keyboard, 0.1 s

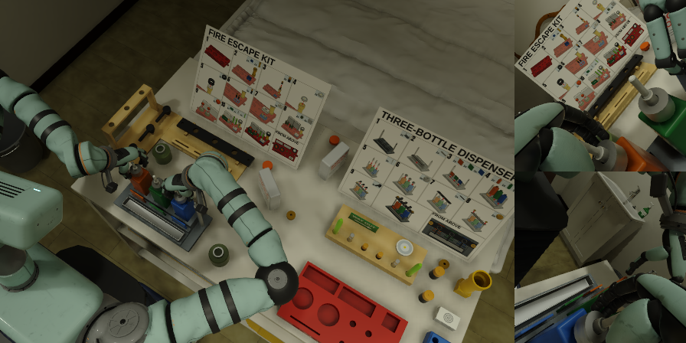R -204 1035 452, 1 100 1, -97 0 26, 37, tips 13 15 105, 20 64 105, 6 64 105. L -332 1035 532, 0 100 -1, -62 -1 -78, 37, tips 13 -14 104, 20 -64 105, 5 -64 105. Base. Camera 1192, 0 89 45, 100 0 0

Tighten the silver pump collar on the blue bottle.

R> q6 L> s1 q6
